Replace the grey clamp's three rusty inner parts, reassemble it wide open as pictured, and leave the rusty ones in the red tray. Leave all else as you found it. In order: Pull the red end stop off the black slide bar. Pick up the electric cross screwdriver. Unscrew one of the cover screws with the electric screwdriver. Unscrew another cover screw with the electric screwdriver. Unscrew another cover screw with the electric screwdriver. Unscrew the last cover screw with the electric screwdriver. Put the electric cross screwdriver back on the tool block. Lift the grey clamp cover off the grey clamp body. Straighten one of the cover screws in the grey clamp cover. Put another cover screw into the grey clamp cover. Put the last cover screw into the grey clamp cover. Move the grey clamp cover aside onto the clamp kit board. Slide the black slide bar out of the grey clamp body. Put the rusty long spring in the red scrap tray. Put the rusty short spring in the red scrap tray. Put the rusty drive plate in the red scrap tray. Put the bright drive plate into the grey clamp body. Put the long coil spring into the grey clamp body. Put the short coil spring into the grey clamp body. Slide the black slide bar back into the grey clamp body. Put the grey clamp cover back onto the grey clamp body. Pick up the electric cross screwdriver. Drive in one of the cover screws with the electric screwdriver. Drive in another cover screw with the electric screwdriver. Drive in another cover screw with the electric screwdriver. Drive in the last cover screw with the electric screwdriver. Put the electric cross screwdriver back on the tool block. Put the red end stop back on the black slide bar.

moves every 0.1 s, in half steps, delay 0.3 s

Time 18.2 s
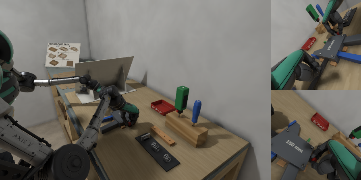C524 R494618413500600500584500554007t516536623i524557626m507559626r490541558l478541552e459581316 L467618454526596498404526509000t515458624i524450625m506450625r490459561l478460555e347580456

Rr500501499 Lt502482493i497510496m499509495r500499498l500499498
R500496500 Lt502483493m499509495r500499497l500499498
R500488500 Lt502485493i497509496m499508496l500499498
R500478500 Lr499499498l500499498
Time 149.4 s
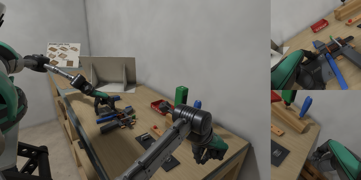C524 R551597338500600500584500554000t515541624i523550625m506550625r490541561l479540554e467565272 L458618442512599488416504446077t515497625i524405625m506405625r490460565l479460558e359559480

Lr500500497l500499498
Ll500500498
Li499517501r500499497l500500498
hold
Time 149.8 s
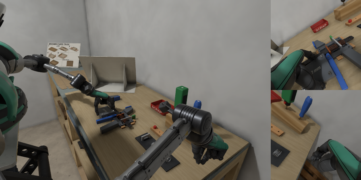C524 R551597338500600500584500554000t515541624i523550625m506550625r490541561l479540554e467565272 L458618442512599488416504447076t515497625i523406626m506405625r490460561l479459555e359559480

Lr500499498l500499498
hold
hold
Lr499499499
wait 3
Lt500483500i500508501m500509500
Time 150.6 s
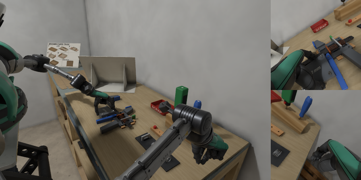C524 R551597338500600500584500554000t515541624i523550625m506550625r490541561l479540554e467565272 L458618442512599488416504447076t515497625i523406626m506405625r490458556l478458551e359559480

Lt500499500i500501500m500501500
Lt500501500i500499500m500499500
Lt500501500i500498500m500498500
Lt500501500i500498500m500498500
Lt500502500i500497500m500497500
Lt500509500i500496501m500493500r500500503l500502502
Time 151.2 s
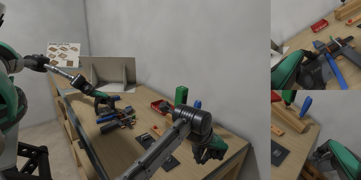C524 R551597338500600500584500554000t515541624i523550625m506550625r490541561l479540554e467565272 L458618442512599488416504447080t515499624i524404625m506404625r490458556l478458551e359559480

Lt500507500i500496500m500492500r500501504l501503503
Li500499500m500491500r501503504l500502505
Lm500498500r500501505
Lm500503500r500500504l500500502
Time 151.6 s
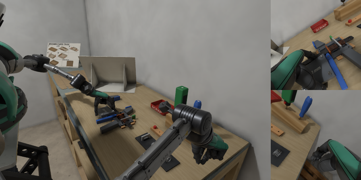C524 R551597338500600500584500554000t515541624i523550625m506550625r490541561l479540554e467565272 L457618441512599488416504447090t515506625i524399626m506401625r490458558l478460552e359559480

Lm500504500r500499503l501500502
Lm500503500r500500502
Lr500500502l501500502
L502502499l500500502
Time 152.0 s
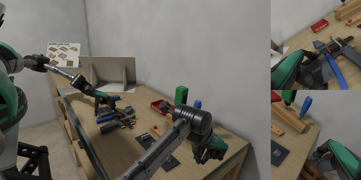C524 R551597338500600500584500554000t515541624i523550625m506550625r490541561l479540554e467565272 L458618442512599488416504446094t515507624i524399626m506397625r490460564l478461556e359559480

L502506499
L502508499t500495500i500505500m500505500
Lt500489500i500511500m500511500
L499506498t500489500i500511500m500513501
Lt500499500i500498500m500503501
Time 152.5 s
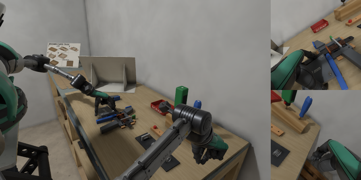C524 R551597338500600500584500554000t515541624i523550625m506550625r490541561l479540554e467565272 L458618442512599488416504446093t515507624i524399626m506399625r490460566l479461559e359559480

Lt501488502i499503501m500505501r500500498l501500499
Lt501475501i499511501m500509500r500500497l501500497
Lt501469499i499517501m499514499
Lt501472499m499515499r500500497l501500497
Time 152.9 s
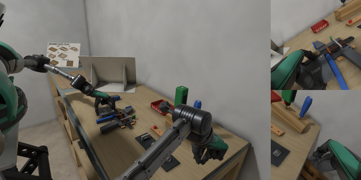C524 R551597338500600500584500554000t515541624i523550625m506550625r490541561l479540554e467565272 L458618442513599489416505446080t515501624i524406626m507405625r490460566l478461559e359559479

L497506499499500503500t502470497i499519500m499516499r500500497
Ll501499498
Lr500500497l500500498
Lm500515499l500500498
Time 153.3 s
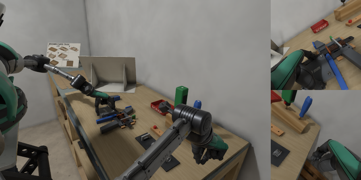C524 R551597337500600500584500554000t515541624i523550625m506550625r490541561l479540554e467565272 L458618442512599489416504446076t515497625i524406626m506405625r490460563l479461556e359559479

hold
Lr500499498l500499498
L499504498
hold
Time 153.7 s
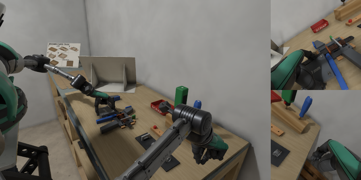C524 R551597338500600500584500554000t515541624i523550625m506550625r490541561l479540554e467565272 L458619442512599489416504446076t515497625i524406626m506406625r490460559l479461553e359559479

Lr499499499l500499499
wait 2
L499498498r500499499l500499500
L499490498
L500480500
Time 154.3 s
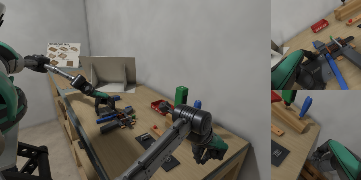C524 R551597338500600500584500554000t515541624i523550625m506550625r490541561l479540554e467565272 L458619442512599489416504446076t515497625i524406626m507406625r490459557l478459551e359559479

L498476501
L485484500506500504500e497488503
L469494499510500509500e495488504
L458502499513498510500e492494501
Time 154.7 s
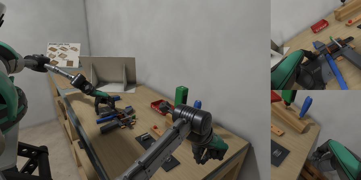C524 R551597338500600500584500554000t515541624i523550625m506550625r490541561l479540554e467565272 L458617441512599488416504446076t515498625i524407626m507406625r490458556l478458551e359559480

L456508500516498511500e490496502
L456510500516500511500
L458512499514500511500
L471518498510500509500
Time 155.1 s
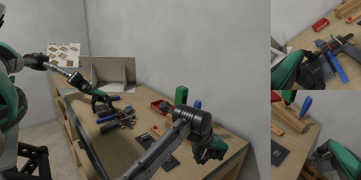C524 R551597338500600500584500554000t515541624i523550625m506550625r490541561l479540554e467566272 L452615442507600495416503446076t515498625i524407626m507406625r490458556l478458551e358557480

L484522498506500504500
L493524499
L498518501
L500510500
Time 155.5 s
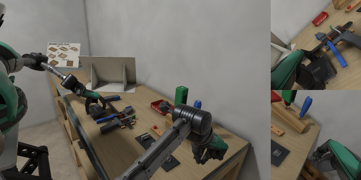C524 R551597338500600500584500554000t515541624i523550625m506550625r490541561l479540554e467565272 L444618442501600505416503446076t515498625i524407626m507406625r490458556l478458551e356557480

hold
hold
Lt501484500i500509501m500507500
Lt500501500i500501500m500501500
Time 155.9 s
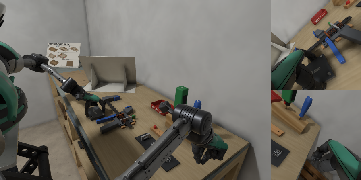C524 R551597338500600500584500554000t515541624i523550625m506550625r490541561l479540554e467565272 L443622442500600506416503446076t515498625i524407626m507406625r490458556l478458551e356559480

Li500499500m500499500
Lt500501500i500498500m500498500
Lt500501500i500498500m500498500
L500500500t500502500i500497500m500497500
Lt500508499i500492499m500492500r500500503l501502502
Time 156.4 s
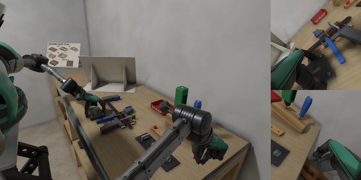C524 R551597338500600500584500554000t515541624i523550625m506550625r490541561l479540554e467565272 L443622442500600506416503446081t515501625i524405625m507405625r490458556l478458551e356559480

Lt500510498i500491499m500490500r500501504l500501503
Lt500508499r500503505l501502506
Lr500501505l500500504
Lr500500504l500500502
Lr500499503l500500502
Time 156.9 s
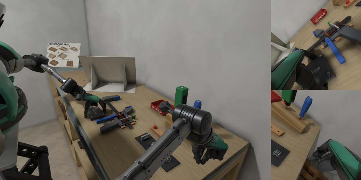C524 R551597338500600500584500554000t515541624i523550625m506550625r490541561l479540554e467565272 L443622442500600505416503446096t515509623i524395624m507395625r490459559l478460554e356559480

Lr500500502
Lr500500502
Ll500500501
hold
hold
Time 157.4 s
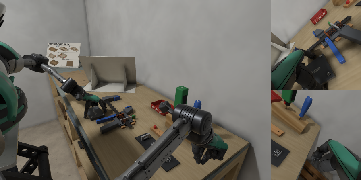C524 R551597338500600500584500554000t515541624i523550625m506550625r490541561l479540554e467565272 L443622442500600505416503446096t515512623i524394624m507394625r490460565l478460558e356559480

Ll501501501
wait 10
L500488500
L500470500
L505452502t500490501i500505501m500506500
L518446505t500485501i500511501m500512500
L540456515498500501500t500486500i500512500m500513500
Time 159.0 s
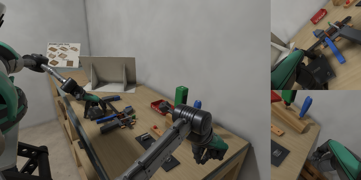C524 R551597338500600500584500554000t515541624i523550625m506550625r490541561l479540554e467565272 L443621442500600505416503446096t515512623i524394624m507394625r490460566l479461560e356559480

L568478525496500500500t500488500i500511500m500513500e541490499
L586494530494500501500t500487500i500512500m500513500e553494496
L589500533496502500500t500486500i500513500m500512500e556500493
L576500528495502498500t500494500i500511500m500512500e547500492
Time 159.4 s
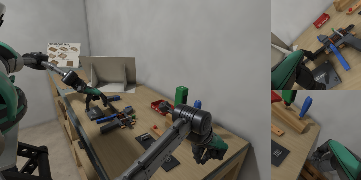C524 R551597337500600500584500554000t515541624i523550625m506550625r490541561l479540554e467565272 L447612444500600505416503446078t515498624i524406625m507405625r490460566l479461560e358556480

L557500520t500497500i500505500m500505500e534502493
L536498512t500498500i500505500m500505500
L516498506499500498500
Lt500498500i500502500m500502500
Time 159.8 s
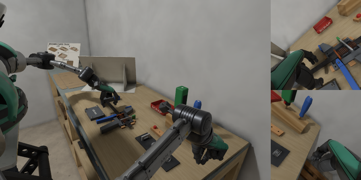C524 R551598338500600500584500554000t515541624i523550625m506550625r490541561l479540554e467566272 L465611449499600501415500447048t515484624i524421625m507420625r490460566l479461560e369555479

Lt501487498i499507499m499506499r500500498l500499498
Lt500498500i500502500m500501500r500501500l500499500
L500508500t500502500i500499500l500500501
L498520501r500500501l500501501
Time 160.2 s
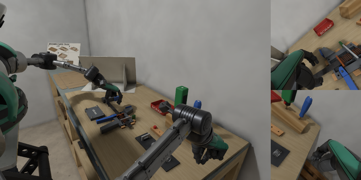C524 R551597338500600500584500554000t515541624i523550625m506550625r490541561l479540554e467566272 L469611451500600500415500447042t515482624i524425625m507425625r490460566l479461560e372555478

L498530501
L498532501
L500532500
L498530501
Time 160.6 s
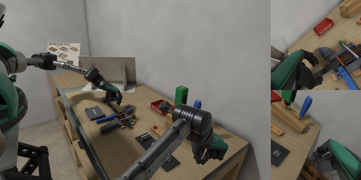C524 R551597338500600500584500554000t515541624i523550625m506550625r490541561l479540554e467566272 L469613451500600500415500447039t515480624i524426625m507426625r490460566l479461560e372556478

L498522501
hold
hold
hold
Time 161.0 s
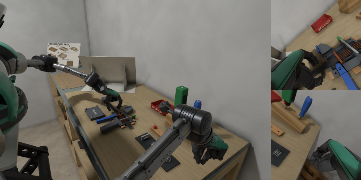C524 R551597338500600500584500554000t515541624i523550625m506550625r490541561l479540554e467566272 L469620452500600500415500447040t515481624i524426625m507426625r490460566l478461560e372559478

Lt500495500i500505500m500505500
L500500500t500489500i500511500m500511500
Lt500489500i500512500m500511500
Lt500498500i500501500m499500500
Lt501491498i499504499m499504499r500500499l500499499
